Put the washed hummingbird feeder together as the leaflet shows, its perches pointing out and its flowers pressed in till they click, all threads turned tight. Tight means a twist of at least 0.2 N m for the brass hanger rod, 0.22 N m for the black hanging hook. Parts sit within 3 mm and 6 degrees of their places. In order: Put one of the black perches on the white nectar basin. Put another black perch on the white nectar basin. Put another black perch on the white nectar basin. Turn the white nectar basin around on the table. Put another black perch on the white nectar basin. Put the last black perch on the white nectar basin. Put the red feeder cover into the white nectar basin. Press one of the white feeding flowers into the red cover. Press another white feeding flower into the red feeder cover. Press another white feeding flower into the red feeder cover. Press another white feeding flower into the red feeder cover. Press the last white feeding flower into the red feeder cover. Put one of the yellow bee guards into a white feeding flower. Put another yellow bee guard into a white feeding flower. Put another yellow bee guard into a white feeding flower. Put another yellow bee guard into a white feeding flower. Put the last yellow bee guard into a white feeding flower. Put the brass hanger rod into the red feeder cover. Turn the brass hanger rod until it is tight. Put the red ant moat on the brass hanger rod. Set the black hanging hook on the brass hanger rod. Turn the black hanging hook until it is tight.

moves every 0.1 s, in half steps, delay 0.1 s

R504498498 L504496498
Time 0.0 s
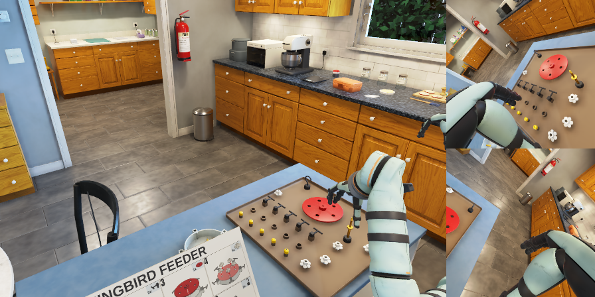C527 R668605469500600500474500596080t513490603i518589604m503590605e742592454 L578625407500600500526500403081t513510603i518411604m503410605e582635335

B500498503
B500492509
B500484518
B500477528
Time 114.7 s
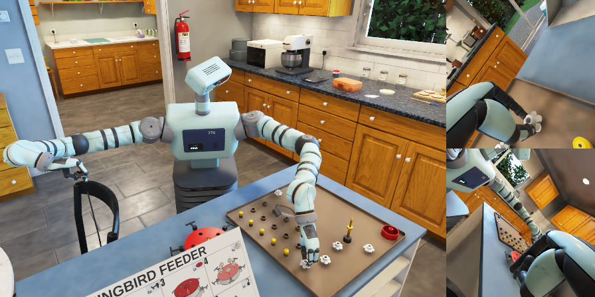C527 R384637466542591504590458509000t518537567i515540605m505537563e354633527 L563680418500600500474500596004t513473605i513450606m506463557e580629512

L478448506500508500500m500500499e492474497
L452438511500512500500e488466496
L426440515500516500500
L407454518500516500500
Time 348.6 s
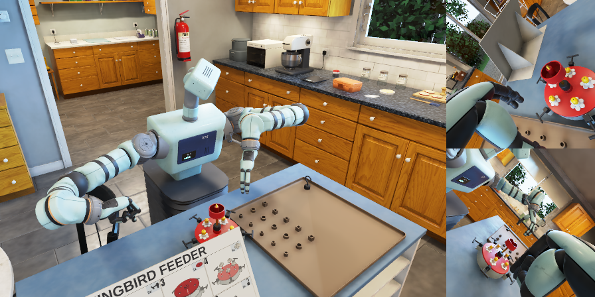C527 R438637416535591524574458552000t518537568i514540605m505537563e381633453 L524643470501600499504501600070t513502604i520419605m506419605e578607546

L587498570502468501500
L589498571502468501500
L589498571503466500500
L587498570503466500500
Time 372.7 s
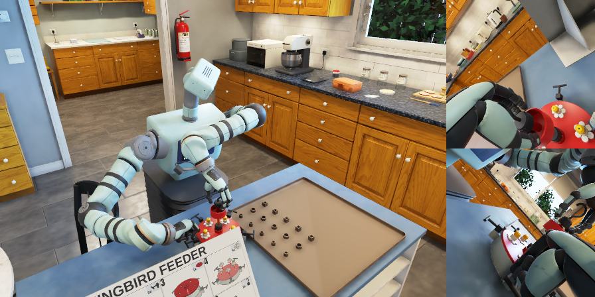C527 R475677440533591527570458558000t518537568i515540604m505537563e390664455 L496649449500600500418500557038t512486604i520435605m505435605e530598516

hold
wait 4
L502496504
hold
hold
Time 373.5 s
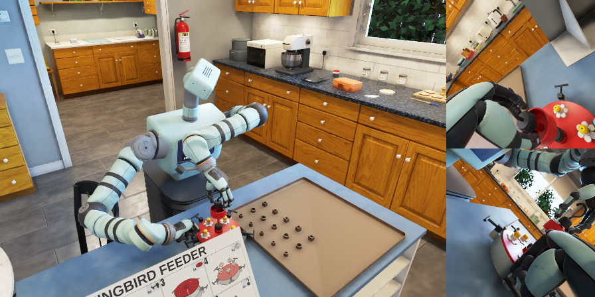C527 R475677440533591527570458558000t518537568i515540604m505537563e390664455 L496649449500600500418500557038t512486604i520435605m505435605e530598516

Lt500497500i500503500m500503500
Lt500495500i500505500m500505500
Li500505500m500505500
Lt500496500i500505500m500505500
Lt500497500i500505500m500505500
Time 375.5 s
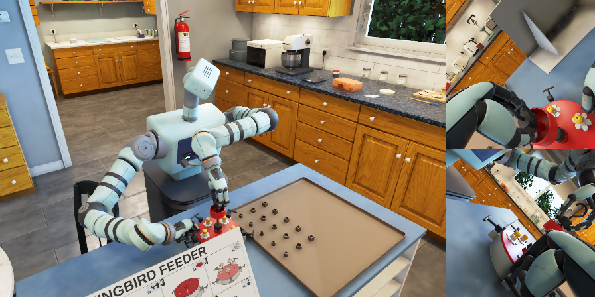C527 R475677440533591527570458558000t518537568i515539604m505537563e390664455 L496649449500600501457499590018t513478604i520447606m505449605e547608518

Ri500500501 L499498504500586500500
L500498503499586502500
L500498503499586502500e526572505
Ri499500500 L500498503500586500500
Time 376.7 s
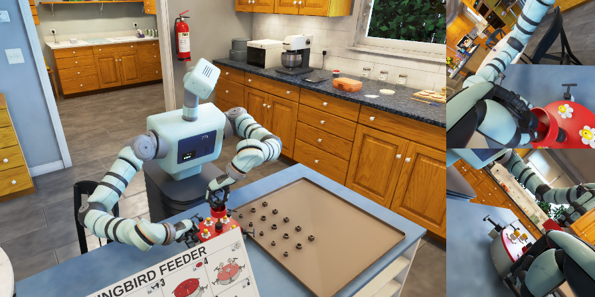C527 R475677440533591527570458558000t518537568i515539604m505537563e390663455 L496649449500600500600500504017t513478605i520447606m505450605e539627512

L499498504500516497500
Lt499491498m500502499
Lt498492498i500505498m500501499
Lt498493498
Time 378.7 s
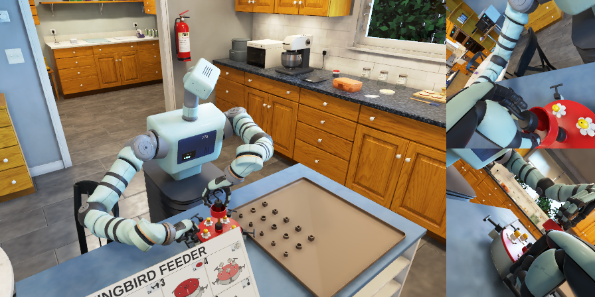C527 R475677440533591527570458558000t518537568i515539604m505537563e390663455 L496649449501600500600499493038t513486604i520435605m505435605e537626511

L508498513500422500500
L508498513499404502500
L504496508499402502500
L500496503499402502500e542490524
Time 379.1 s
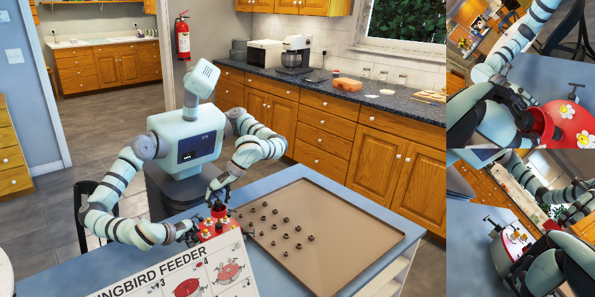C527 R475677440533591527570458558000t518537568i515539604m505537563e390663455 L497649450501600501583499556038t513486604i520435605m505435605e554630518

L496496502499402502500
L498496503499402502500
L500496503499402502500
L500496503499402502500
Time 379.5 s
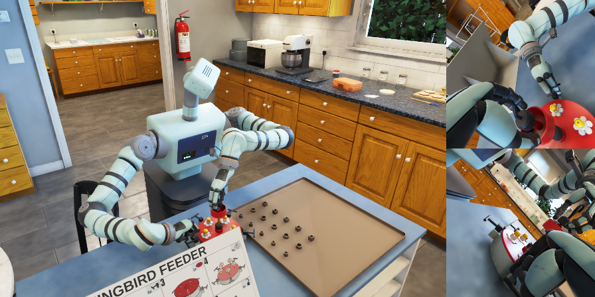C527 R475677440533591527570458558000t518537568i515539604m505537563e390663456 L496649450500600501513499599038t513486604i520435605m505435605e557620521

L500496503499402502500
L500496503500402500500
L499496504500402500500
L498496503500402500500
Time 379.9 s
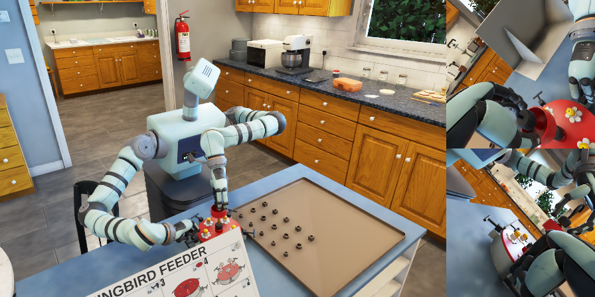C527 R475677440533591527570458558000t518537568i515539604m505537563e390663455 L497650450500600500450500586038t513486604i520435605m505435605e544604518

L500496503500410500500
L500494503500444500500
L499494504500480500500
hold
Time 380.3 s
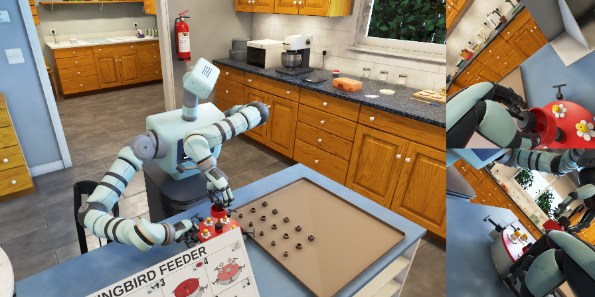C527 R475677440533591527570458558000t518537568i515539604m505537563e390663455 L497649450500600500418500557038t513486604i520435605m505435605e531597517

hold
Lt500497500i500503500m500503500
Lt500495500i500505500m500505500
Lt500495500m500505500
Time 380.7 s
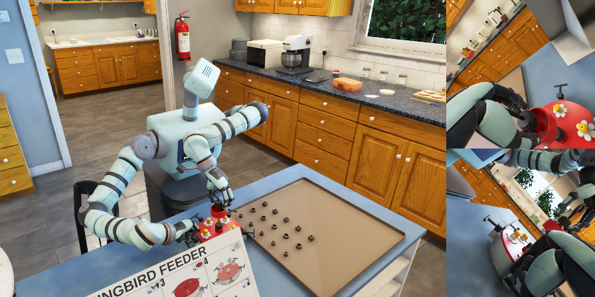C527 R475677440533591527570458558000t518537568i515539604m505537563e390663455 L497649450500600500418500557033t513484605i520438605m505437605e531597517

Lt500495500i500505500m500505500
Lt500496500i500505500m500505500
Lt500496500i500505500m500505500
Lt500496500i500505500m500505500
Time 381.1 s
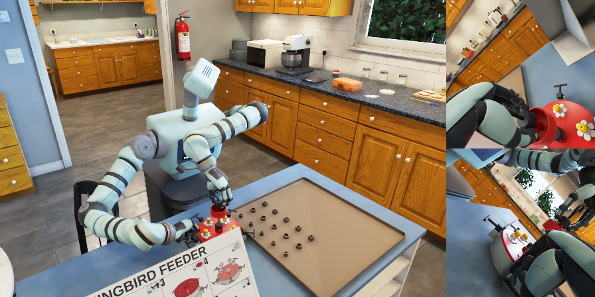C527 R475677440533591527570458558000t518537568i515539604m505537563e390663455 L497649450500600500418500557023t513479605i521444605m505444605e531597517

Lt499500500i499501500m500505500
Lt500499500i499501500m500501500
Lt500495499i499503499m500502499
Lt501490497i499505498m500503498
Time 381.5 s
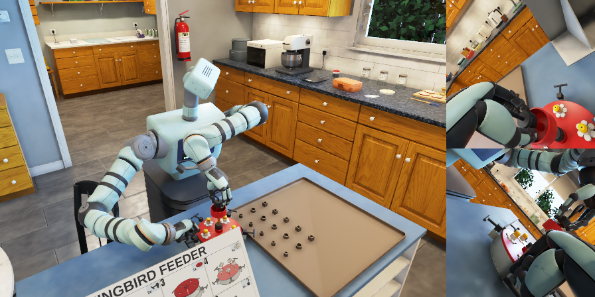C527 R475677440533591527570458558000t518537568i515539604m505537563e390663455 L497649450500600500418500557021t513479605i520444606m505445606e531597517

Lt500491498i500504499
Li500505499m500504499
Lm500504499
L500496503500506500500t500492498i499505499
L500498503500536500500
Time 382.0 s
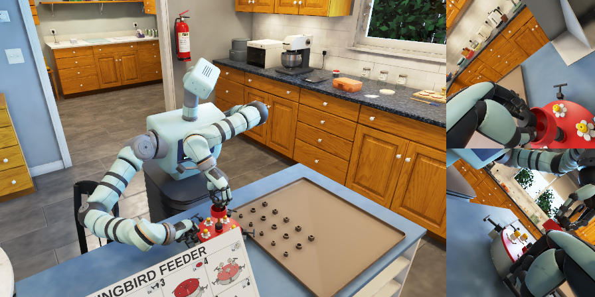C527 R475677440533591527570458558000t518537568i515539604m505537563e390663455 L497649450500600500418500557019t513477604i521445605m505446605e531597517

Re505500496 L500498503500568500500t500491498e573546502
L502498504500584500500i499505499m500505498
L500498503500586500500t500490498i499506499
L500498503500586500500t500489497i499507498
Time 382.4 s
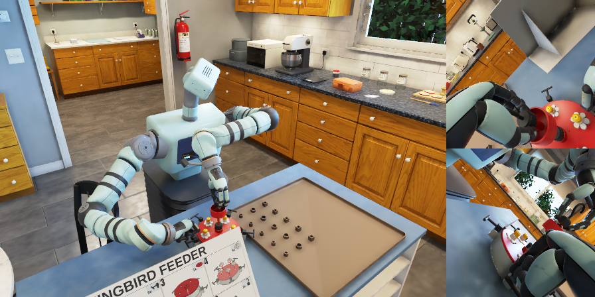C527 R475677440533591527570458558000t518537568i515539604m505537563e390663455 L496649450500600501457500590019t514477604i520445606m505446605e547608518

Ri499502501 L499498504499586502500
L500498503499586502500
L500498503500586500500
L500498503500586500500
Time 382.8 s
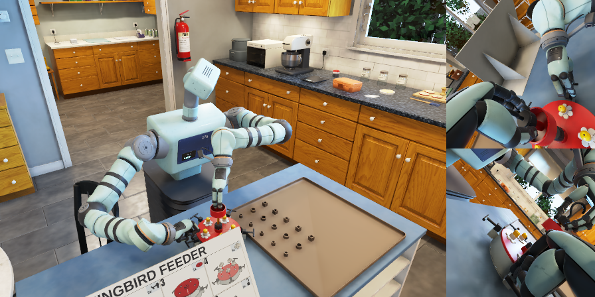C527 R475677440533591527570458558000t518537568i514540605m505537563e390663455 L496649450500600500521500598019t514477604i520445605m505446605e557622521

L500498503500586500500
L499498502500586500500
L500498503500586500500
L500498503500586500500
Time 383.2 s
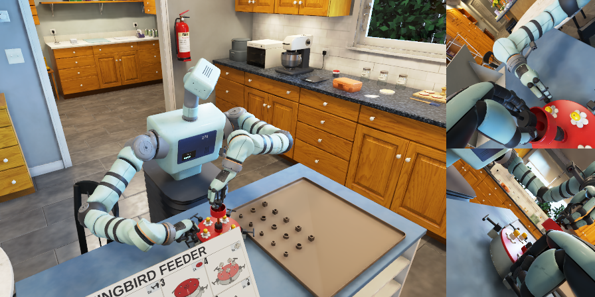C527 R475677440533591527570458558000t518537568i514541605m505537563e390663455 L496649450500600501576499564019t514477604i520445605m505446605e554630518

L499498502500586500500
L500498503500586500500
Ri500499500 L500498503498580499500
L499498504498548499500
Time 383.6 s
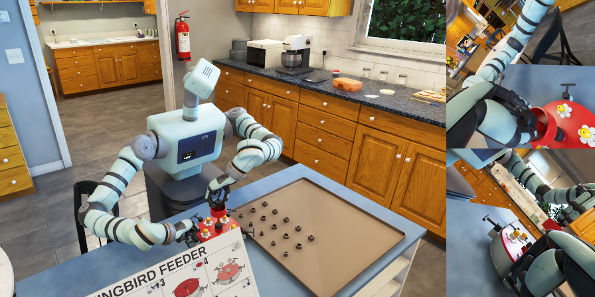C527 R475677440533591527570458558000t518537568i514541605m505537563e390663455 L496649450499600501600501505019t514477604i520445605m505446605e540627512

L499498504498516499500
Lt498489497
hold
hold
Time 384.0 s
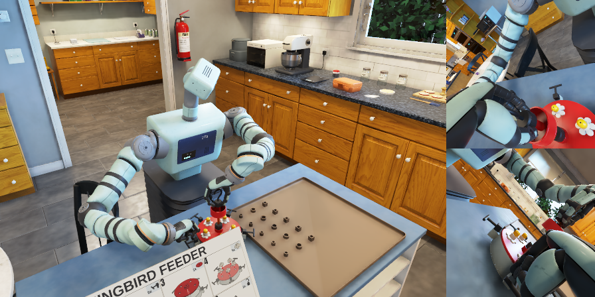C527 R475677440533591527570458558000t518537568i515540604m505537563e390663455 L496649450499600500600501490019t513477604i520445605m505446605e538626511

Lt499492498i500504499m500503499
Lt500497500i500501500m500501500
Lt500501500i500499500m500499500
Lt500501500i500499500m500499500
Lt500502500i500498500m500498500
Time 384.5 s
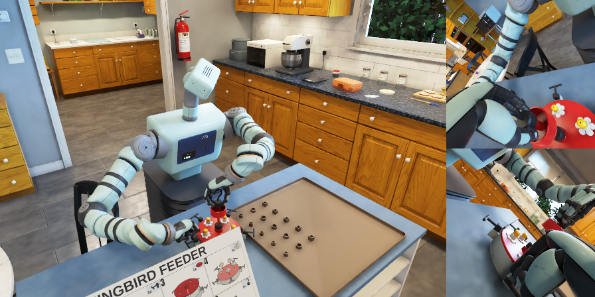C527 R475677440533591527570458558000t518537568i515539604m505537563e390663455 L496649450500600500600500490023t513479605i521444605m505445605e538626511

Lt500502500i500498500m500497500
Lt500505500i500494500m500493500
Ri500501500 Lt500506500i500492500m500492500
hold
Li499497500
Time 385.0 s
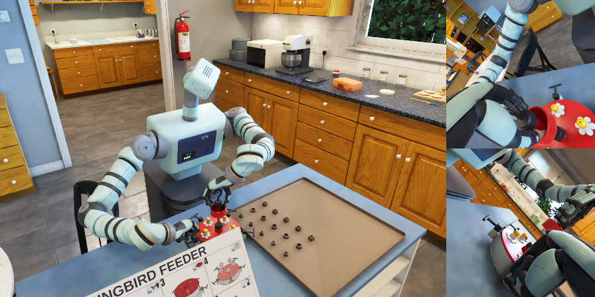C527 R475677440533591527570458558000t518537568i515539604m505537563e390663455 L496650450500600500600500490036t513485605i521436606m506437605e538626511

hold
Lm500499500
Ri500501501 L501496506500494500500
L504496505500458500500
L505498506500420500500
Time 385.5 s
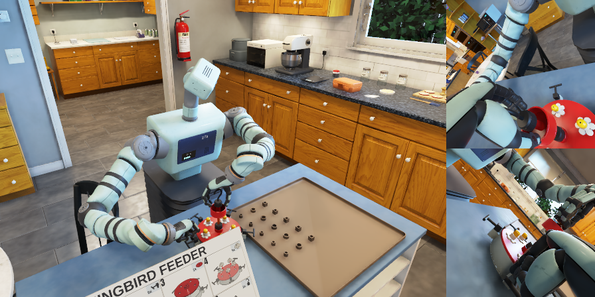C527 R475677440533591527570458558000t518537568i515539604m505537563e390663455 L496649450500600500600500497038t513486605i520435605m506435605e542628513

L505498506500404500500
L502496504499402502500e559506529
L498496503499402502500
L498496503499404502500
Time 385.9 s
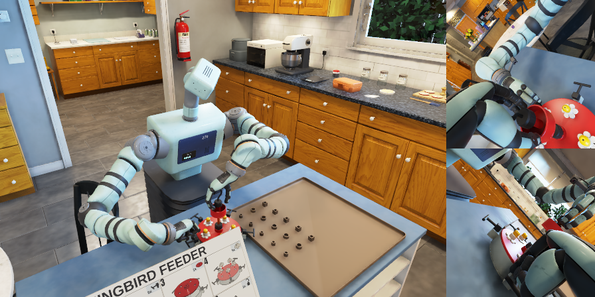C527 R475677440533591527570458558000t518537568i515539604m505537563e390664455 L497650450501600501571499571038t513486605i520435605m506435605e556628520

L499496504499404502500
L499496504499402502500
L500496503499402502500
L499496502499402502500
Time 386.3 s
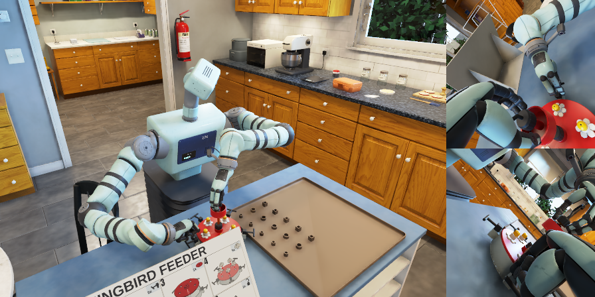C527 R475677440533591527570458558000t518537568i515540604m505537563e390664455 L497650450500600500504500600038t513486605i520435605m506435605e555615521

L499496502500402500500
L500496503500402500500
L499496504500402500500
L499496504500408500500
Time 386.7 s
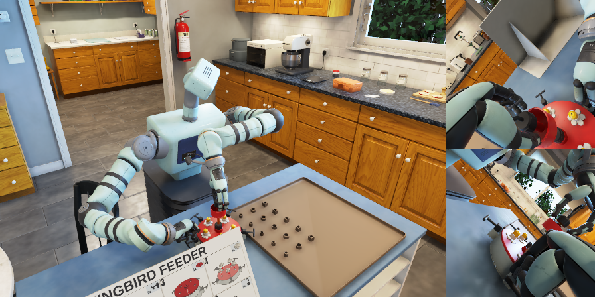C527 R475677440533591527570458558000t518537568i515540604m505537563e390664455 L497650450499600500442500582038t513486605i520435605m506435605e538600518

L499494504500444500500
L499494504500480500500
hold
hold
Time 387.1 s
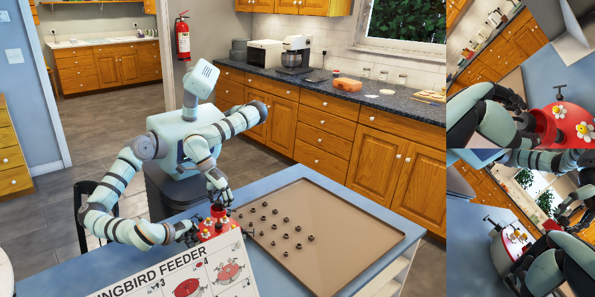C527 R475677440533591527570458558000t518537568i515540604m505537563e390664455 L497649450500600499417500556038t513486605i520435605m506435605e530596517

hold
Lt500497500i500503500m500503500
Lt500495500i500505500m500505500
Lt500495500i500505500m500505500
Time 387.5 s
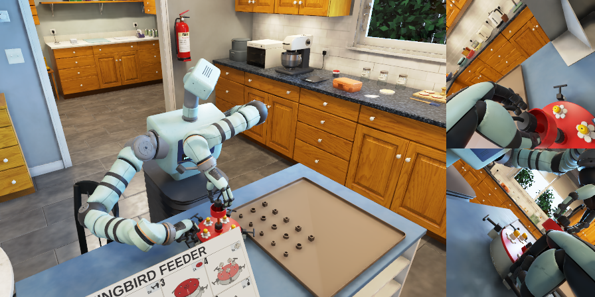C527 R475677440533591527570458558000t518537568i515540604m505537563e390664455 L496649450500600500418500557035t513485605i520437605m506437605e530596517

Lt500495500i500505500m500505500
Lt500495500i500505500m500505500
Lt500496500i500506500m500505500
Lt499500500i500506500m500505500
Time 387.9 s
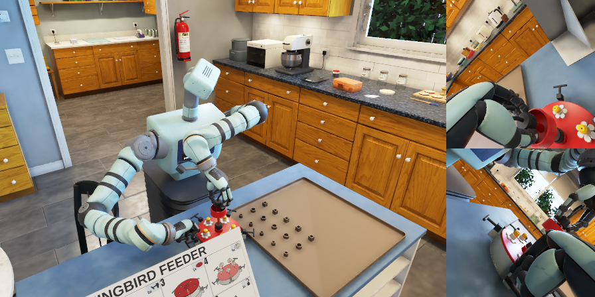C527 R475677440533591527570458558000t518537568i515540604m505537563e390664455 L497649450500600500418500557024t513480605i520443606m506443605e530596517

Li500506500m500505500
Li500501500m500506500
Lt500494499i500502499m500501499
Ri500499500 Lt501489497i500504498m500501498
